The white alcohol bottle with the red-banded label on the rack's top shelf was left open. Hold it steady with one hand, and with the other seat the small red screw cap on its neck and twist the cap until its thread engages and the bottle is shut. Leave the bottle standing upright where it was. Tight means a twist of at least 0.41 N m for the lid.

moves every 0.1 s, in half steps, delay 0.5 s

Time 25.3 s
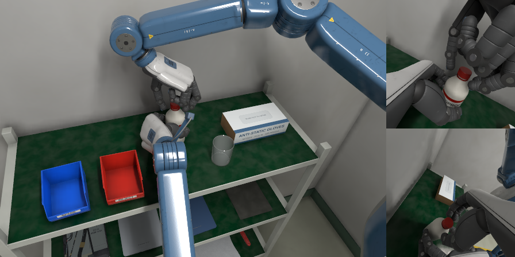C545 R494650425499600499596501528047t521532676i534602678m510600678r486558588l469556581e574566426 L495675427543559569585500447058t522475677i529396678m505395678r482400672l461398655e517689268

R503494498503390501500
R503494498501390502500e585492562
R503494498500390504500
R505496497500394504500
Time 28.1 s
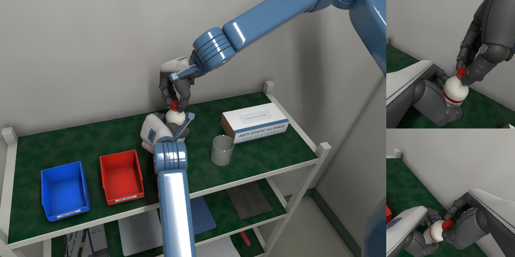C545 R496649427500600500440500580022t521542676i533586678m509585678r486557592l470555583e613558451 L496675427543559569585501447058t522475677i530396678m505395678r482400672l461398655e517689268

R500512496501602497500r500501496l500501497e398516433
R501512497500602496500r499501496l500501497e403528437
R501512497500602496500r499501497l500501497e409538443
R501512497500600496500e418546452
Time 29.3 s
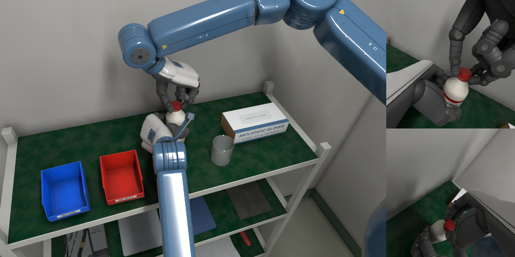C545 R495650427499600501591500542019t510544675i534582676m509587678r486560580l469559572e576565427 L496675426543559568584500446058t520475676i530396678m506394678r482400672l461398655e517688268

R501510497500548500500
R501510497498544501500t523529491i498491497
R501508497498524501500
R503508496 Lt504469494m500510497
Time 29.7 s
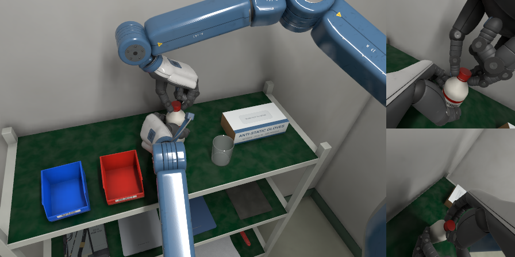C545 R496650427500600500592500540020t510544675i534583676m509587678r485561579l469559572e575565427 L496675426544559568584500446058t520474676i530396678m506394678r482399672l461398655e517688268

hold
R502508495500504500500
R500508496500514500500t520530490i497492497 L499498498
R501508497500526500500
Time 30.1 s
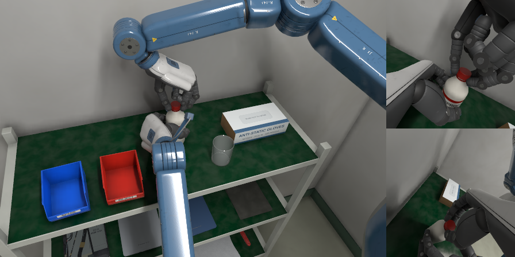C545 R495650427500600500598500518020t515543676i534582676m509587678r485561579l469559572e574568427 L496675426544559568584500446058t520475676i530396678m506394678r482399673l461398655e516688268

R502508499500524500500
Rt521529490
Lt505469494r500504499
hold
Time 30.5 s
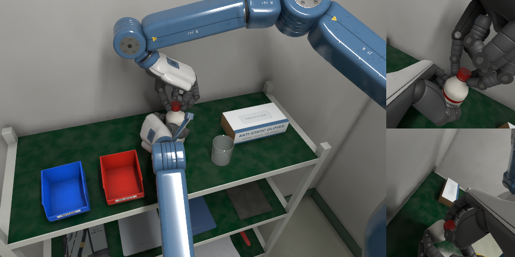C545 R496650427500600500599500515020t515543676i534582676m509587678r485561579l469559572e574569427 L496675426544559568584500446058t520474676i530396678m506394678r482399673l461398655e516688268

Rt515525493i497491497m499483493
R501506497500496500500t508510498i499496499m500493497
R501504497500486500500t501500500i500501500m501500500
R503502496500480500500t501499500m500501500
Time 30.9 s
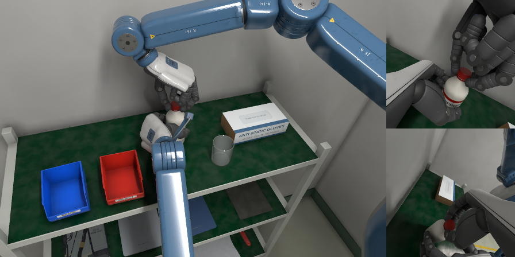C545 R496650427500600500600500507020t516543676i534583677m509587678r485561579l469559572e573570427 L496675426544559568584500445058t520474676i530396678m506394678r482399673l461398655e516688268

R503500496500478500500i500501500
R503498496501480502500t501500500i500501500m499501500
R503496496501484502500t501499500i500502500m500502500
R504486495500492500500t502495500i500507500m500508500r500499502l500499502
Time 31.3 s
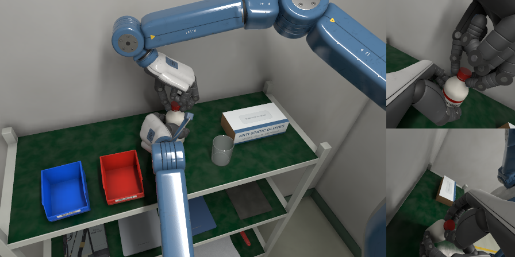C545 R495650427500600500599500512022t514542676i534584677m509588678r485561579l469559572e573569427 L496675426544559568584500446058t521474676i530396678m506394678r482400673l461398655e516688268

R505474497t505491501i500513501m500510500r500498506l501498505e491496484
R510458494t505489501i500514501m500511500r501495507l502496506
R517444490t503490501i499512501m500510500r500498508l501498507
R531436482t501493500i499508500m500508500r500500505e515466494
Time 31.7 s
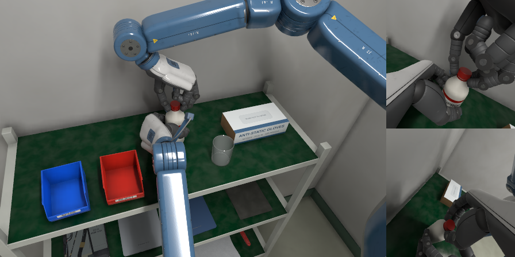C545 R495650427500600500596500527026t515540676i534586677m509589678r485561579l469559572e575567428 L495675426543559569585501447058t522475677i530396678m506395678r482401672l461398655e517688268

R546434479t501497500i500505500r500501505l500500505e525454495
R560440471r500500503l501500502e535454501 L498486497
R566448470r500500503l501500502e539464508 L490474499
R559462474r500499502 L463468504
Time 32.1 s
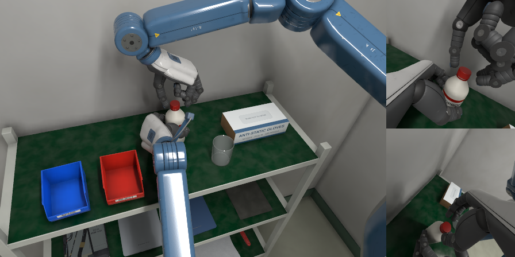C545 R497643426500600500596500528052t520529677i534602678m509602678r486557587l470556579e577563427 L495675427543559569585500447058t523474677i530396678m506395678r482401672l461398655e517689268

R546474479 L434472509
R526488485l500500501 L413482512t501469493
L407488511
L407494511
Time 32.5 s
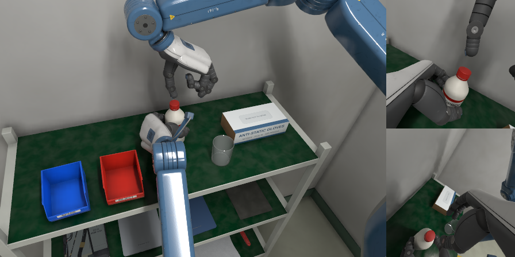C545 R508631421499600500596501528060t521525677i534607678m509607678r486558592l470556583e587551429 L494673427543559569585500447058t523474677i530396678m506395678r482401672l461398655e516687269

L409496510e478452531
L412496510e480452534
L414498509e485452538
L427506509
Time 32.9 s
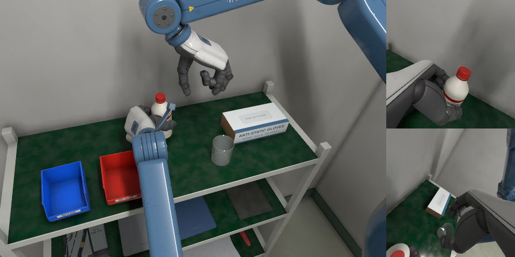C545 R514628419499600500596501527060t521525677i534607678m509607678r486557594l470556585e592548430 L479669430544559568584500446058t523474677i530396678m506395678r482401672l461398655e511679273

L442512507t500469493r501502500
L464520502
L481522499
L496514497
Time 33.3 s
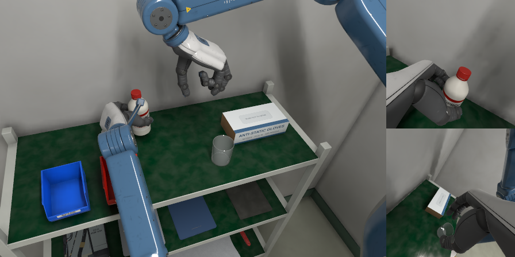C545 R514628419500600500596500527060t521525677i534607678m509607678r486557594l469556585e592548430 L459670433544559568584500446058t523474677i530396678m506395678r482401672l461398655e507670279

L501502497
R504496495
hold
hold
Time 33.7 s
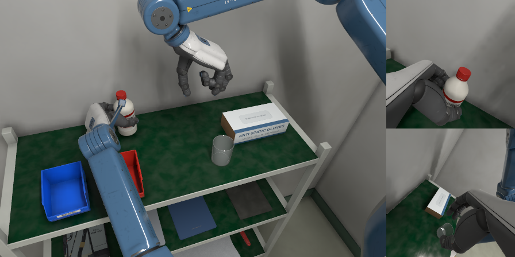C545 R514628419500600500596500527060t521525677i534607678m509607678r486557594l469556585e592548430 L450674434543559568584500446058t522474677i530396678m506395678r483400673l461398655e507667283

hold
L503498496t501481497i499511498m500506499r500502500
Lt500497500i500502500m500501500r500501500
Lt500501500i500499500m500499500r500499500l500499500
